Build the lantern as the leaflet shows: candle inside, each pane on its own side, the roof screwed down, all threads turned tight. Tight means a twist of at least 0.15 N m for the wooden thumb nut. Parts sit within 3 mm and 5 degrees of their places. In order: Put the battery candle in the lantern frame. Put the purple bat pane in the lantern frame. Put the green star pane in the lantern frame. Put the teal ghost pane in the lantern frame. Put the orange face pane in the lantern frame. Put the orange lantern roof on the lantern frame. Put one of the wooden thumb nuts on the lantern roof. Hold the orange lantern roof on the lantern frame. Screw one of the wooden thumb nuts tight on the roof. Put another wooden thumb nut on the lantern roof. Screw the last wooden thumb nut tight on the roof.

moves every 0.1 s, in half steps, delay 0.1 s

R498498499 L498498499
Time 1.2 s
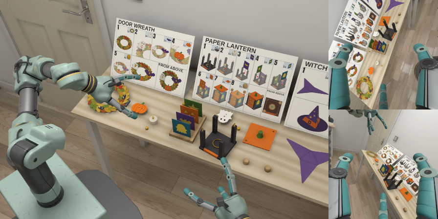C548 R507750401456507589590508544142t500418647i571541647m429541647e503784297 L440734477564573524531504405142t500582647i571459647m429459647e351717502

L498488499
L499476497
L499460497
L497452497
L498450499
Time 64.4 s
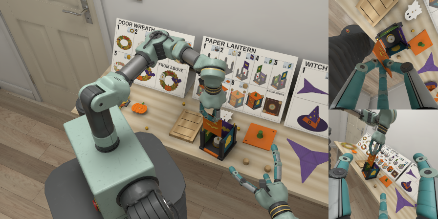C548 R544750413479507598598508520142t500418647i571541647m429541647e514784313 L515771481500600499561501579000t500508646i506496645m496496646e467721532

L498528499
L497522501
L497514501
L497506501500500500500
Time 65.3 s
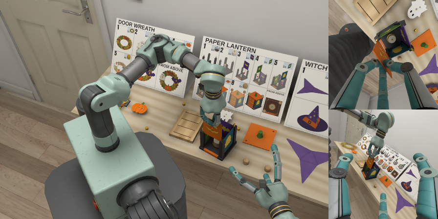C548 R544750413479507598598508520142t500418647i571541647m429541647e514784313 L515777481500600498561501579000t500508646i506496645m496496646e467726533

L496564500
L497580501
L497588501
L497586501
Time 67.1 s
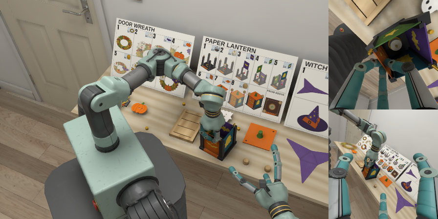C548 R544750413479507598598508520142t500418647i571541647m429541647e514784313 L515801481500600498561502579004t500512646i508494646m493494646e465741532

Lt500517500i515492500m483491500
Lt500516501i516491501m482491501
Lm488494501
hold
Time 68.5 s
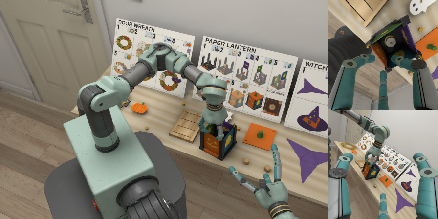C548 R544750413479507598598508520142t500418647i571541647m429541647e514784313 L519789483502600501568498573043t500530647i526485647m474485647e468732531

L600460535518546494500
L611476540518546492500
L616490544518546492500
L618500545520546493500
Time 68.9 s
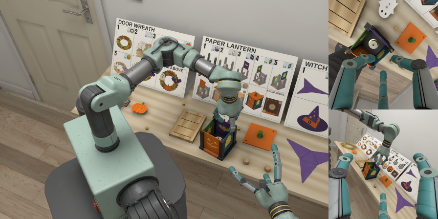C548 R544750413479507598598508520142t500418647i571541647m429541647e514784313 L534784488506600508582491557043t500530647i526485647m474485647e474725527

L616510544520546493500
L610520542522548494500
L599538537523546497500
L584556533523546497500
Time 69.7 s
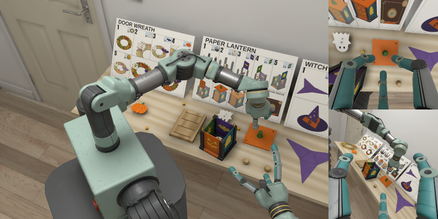C548 R544750413479507598598508520142t500418647i571541647m429541647e514784313 L564798499517595525598481507044t500530647i526485647m474485647e488728511

L516576504515528500500
L509556504512522498500
L506534502
hold
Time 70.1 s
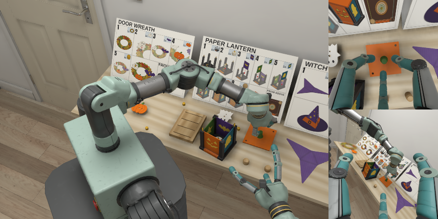C548 R544750413479507598598508520142t500418647i571541647m429541647e514784313 L567811500521593530598481491044t500530647i526485647m474485647e491736506

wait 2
L496498500500500500500
hold
L496500500t500496500i496502500m504502500
L494516498t500495500m505503500
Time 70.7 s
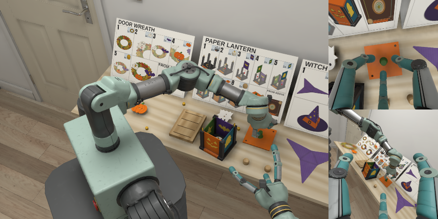C548 R544750413479507598598508520142t500418647i571541647m429541647e514784313 L567812500522593530598481489043t500530647i526485647m474485647e491737506

L495536496t500495500i496502500m505503500
L495548496502498501500t500495500i496503500m505503500
L497546497t500495500i496503500m505503500
L496532498t500495500i496503500m505503500
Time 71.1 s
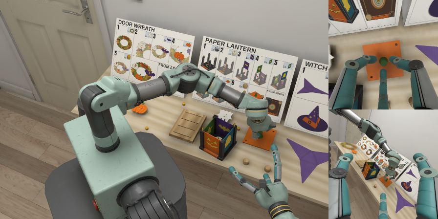C548 R544750413479507598598508520142t500418647i571541647m429541647e514784313 L567818500521593531598481489030t500523647i521488647m480489647e491742504

L496516498500500500500t500495500i495502500m505503500
Lt500495500i495502500m505503500
Lt500495500i495502500m505503500
Lt500495500i495503500m506503499
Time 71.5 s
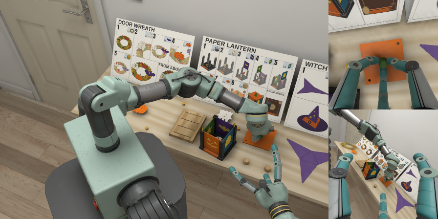C548 R544750413479507598598508520142t500418647i571541647m429541647e514784313 L567821499521593531598482489019t500517647i516491647m485491647e491743503

Lt500501500i498502500m501501499
Lt500491496i489507494m512507493
Lt500482490i479512485m522513485
Lt500481490i478512485m522513485
Lt500483491i480511487m519511487
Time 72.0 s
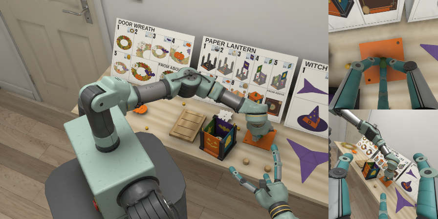C548 R544750413479507598598508520142t500418647i571541647m429541647e514784313 L567821499521593531598482489012t500515646i513492646m489494646e491743503

Rt500504500i497498500m503498500 L497494501
Rt500512500i490494500m510494500 L496476500m519511488
Ri490494500m510494500 L495452502i481512487
Rt500509499i491495499m509495499 L488418504500504500500
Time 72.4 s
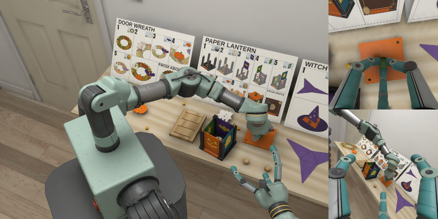C548 R544750413479507598598508520127t500429647i562536647m438536647e514784313 L567819499521593531598482490012t500515646i513492646m489493646e491742504

Rt500506500i491495500m509495500 L482392508500506500500
Rt500506500i490495500m510495500 L473372508500508500500e481424546
Rt500506500i490494500m510494500 L465366511500510500500t500483490i480513486m520512487e472418551
Rt500507500i490494500m510494500 L450370516498510499500
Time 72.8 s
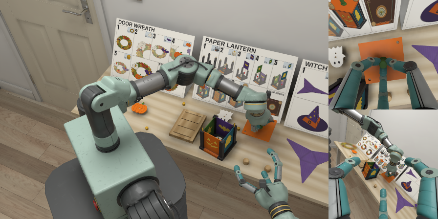C548 R544750413479507598598508520107t500436647i552530647m448530647e514784313 L565804500522593531597482486012t500515646i513492646m489493646e489733509

Rt500507500i490494500m510494500 L434380524498512499500t500480489i477514483m523514484
Rt500508500i490494500m510494500 L408406533500512500500t500479488i475516481m525515482
Rt500508500i490494500m510494500 L388434540499512502500t500478486i474517479m526516480
Rt500509500i490494500m510494500 L372458546499510502500i474517480
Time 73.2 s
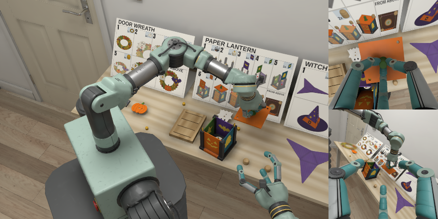C548 R544750413479507598598508520082t500445647i540523647m460523647e514784313 L555786504524593529596481480012t500514646i513492646m489494646e481720520

Rt500509500i490494500m510494500 L367474548499510502500t500478487
Rt500511500i495497500m505497500 L365484548500510500500
Rt500512500i496498500m504498500 L368492547500510500500
Rt500508500i499499500m501499500 L380496543500508500500
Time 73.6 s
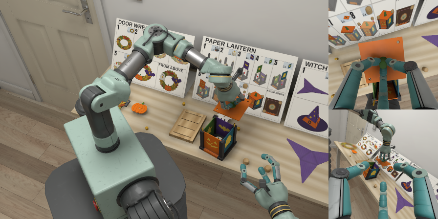C548 R544750413479507598598508520059t500457647i531518647m469518647e514784313 L534782511526593527595481475011t500514646i513492646m489494646e464715533

Rt500507498i488493496m512493496 L396498537499508502500
Rt500503500i499500500m501500500 L419498529
Rt500508498i491495497m509495497 L440498520499504502500t500483491i480514486m519512487
Rt500501501i505503502m495503502 L462498512t500484492i482513487m518511489
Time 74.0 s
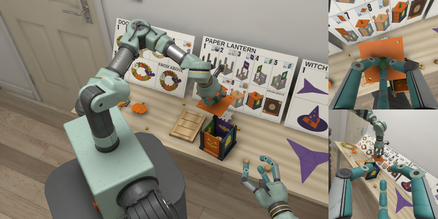C548 R543750413479507598598508520045t500466646i525514646m475514646e514784313 L519782517527593526594481471012t500514646i513492646m489494646e448715542

hold
hold
hold
hold
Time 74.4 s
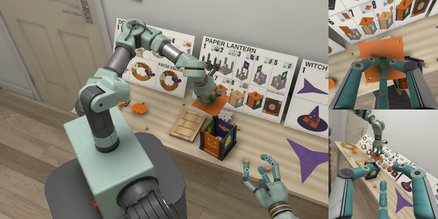C548 R544750413479507598598508520050t500467647i529517647m471517647e514784313 L515782518527593526594481470012t500515646i513493646m489494646e444715544

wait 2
R494496500
R494494500
hold
R496496498
hold
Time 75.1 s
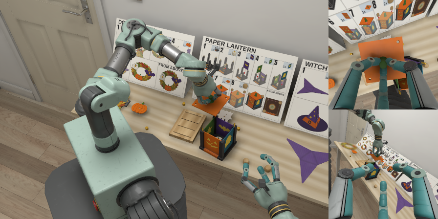C548 R543750413479507598598508520051t500467647i529517647m471517647e514784313 L515782518527593526594481470012t500515646i513493646m489494646e444715544

hold
L501498481500502500500
L505500461499502502500
L509502437497502503500
L513504421496502505500
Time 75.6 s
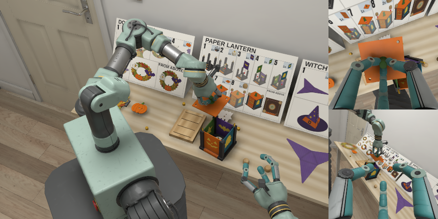C548 R543750413479507598598508520051t500467647i529517647m471517647e514784313 L516782516527593526594482470012t500515646i513493646m489494646e445715543

L516504409493502506500
L517504407493502506500
L517504412493502506500
L514504419t500483491i482514487
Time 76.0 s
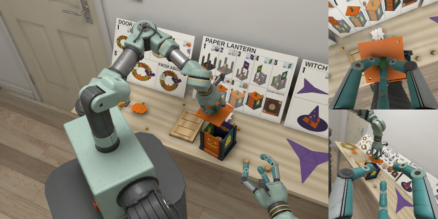C548 R543750413479507598598508520051t500467647i529517647m471517647e514784313 L518783503524594523594483469012t500515646i513493646m489494646e455715539

L510502435496502505500
L507500451
L504498469497500501500
hold
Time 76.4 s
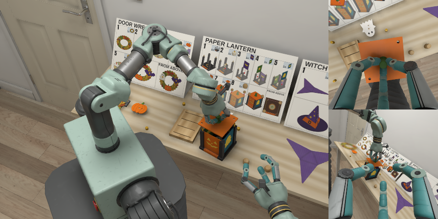C548 R543750413479507598598508520051t500467647i529517647m471517647e514784313 L521784491522596520594485469012t500515646i513493646m489494646e465715533

L498498495
hold
hold
L497508501
L497518501498498499500
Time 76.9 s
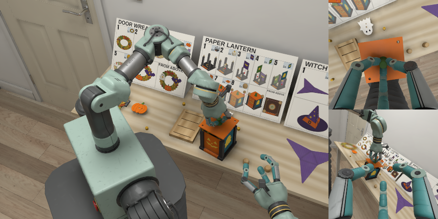C548 R543750413479507598598508520051t500467647i529517647m471517647e514784313 L521784490522596520594485469012t500515646i513493646m489494646e466715533

L497524501
L497522503i482514487m517512489
L497514501
L497506501
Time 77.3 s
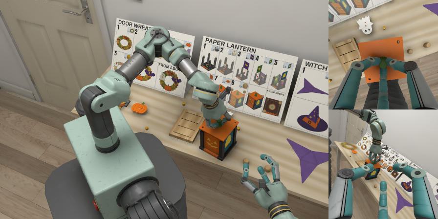C548 R543750413479507598598508520051t500467647i529517647m471517647e514784313 L521788490522596519594485470012t500515646i513493646m489494646e466718533

L497500501500500500500
hold
hold
L497504501
L497512501
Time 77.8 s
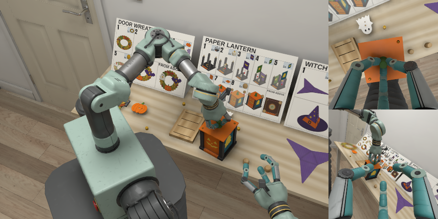C548 R543750413479507598598508520051t500467647i529517647m471517647e514784313 L521788490521596519594485470012t500515646i513493646m489494646e466719533

L498516499
L498516499
hold
hold
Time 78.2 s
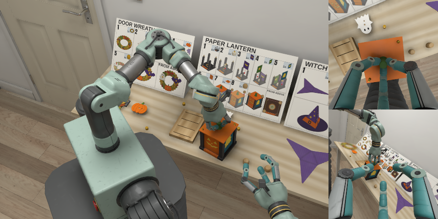C548 R543750413479507598598508520051t500467647i529517647m471517647e514784313 L521791490521596519594485470012t500515646i513493646m489494646e466720533

hold
Lt500487493i486511491m513509492
Lt500495498i495504498m505503498
Lt500501500i501500500m499500500
Lt500502500i502499500m498499500
L497500501t500503500i502499500m497498500
Lt500504500i503498500m496498500
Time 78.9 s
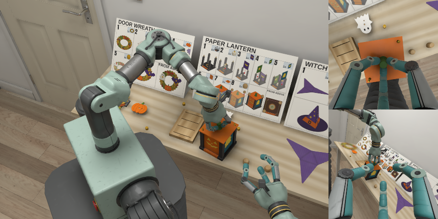C548 R543750413479507598598508520051t500467647i529517647m471517647e514784313 L521791490521596519594485470017t500518647i515492647m487493647e466720533

Lt500506500i505497500m493496500
Lt500504500i504498500
hold
Li501499500
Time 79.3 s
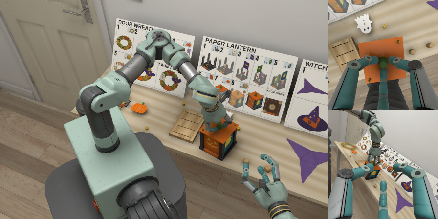C548 R543750413479507598598508520051t500467647i529517647m471517647e514784313 L521792490521596519594485470029t500523647i519489647m481489647e466721533

L497494501
L497478501
L497460501
L497450501
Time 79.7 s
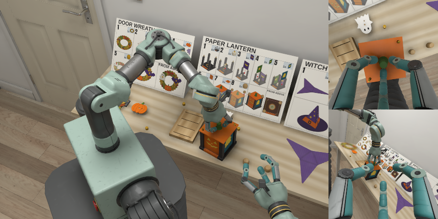C548 R543750413479507598598508520051t500467647i529517647m471517647e514784313 L521789490522596519594485470030t500523647i520489647m480489647e466719533

L496452498
L496466498
L498480499
L497490501
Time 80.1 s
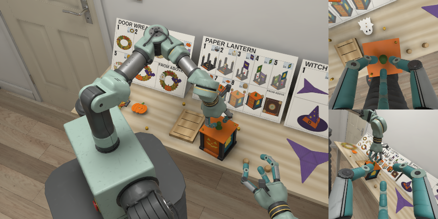C548 R543750413479507598598508520051t500467647i529517647m471517647e514784313 L521784490522596519594485470030t500523647i520489647m480489647e465715533

hold
hold
hold
R498506510493500501500 L495496507494504498500t500496500i496502500m504502500
R499518519483502504500 L495494513488510493500t500495500m505502500
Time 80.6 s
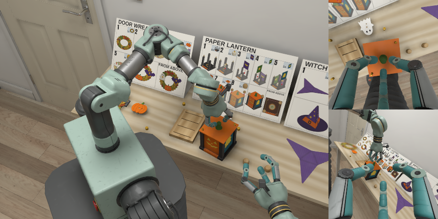C548 R543750413479507598598508520051t500467647i529517647m471517647e514784313 L521783490522596519594485470030t500523647i520489647m480489647e465715533

R500534532473504508500 L494494524479518487500t500495500i496502500m505502500
R499548543463506511500 L493496532471524481500t500495500i496503500m505503500
R500556552457506510500 L493498538466528477500t500497499i497502499m503502499
R503560555454506511500 L492498540465530475500t500490495i488507493m512507493
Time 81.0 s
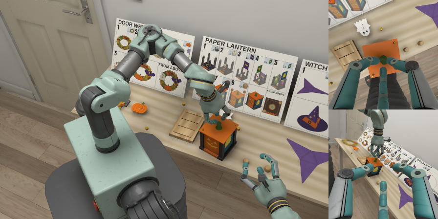C548 R544755417480517596598513518051t500467647i529517647m471517647e517781313 L521783492527596509591477465019t500517647i516491647m485491647e457718538

R503562555452508510500 L492500540465530475500t500497499i496502498m504502498
R503562555452510512500 L492502540466530473500t500492496i489506494m511506494
R503562555452512510500 L493502538467528471500t500487493i484509490m516509489
R502562557452512510500 L491504537466528468500t500504503i505497504m494497504
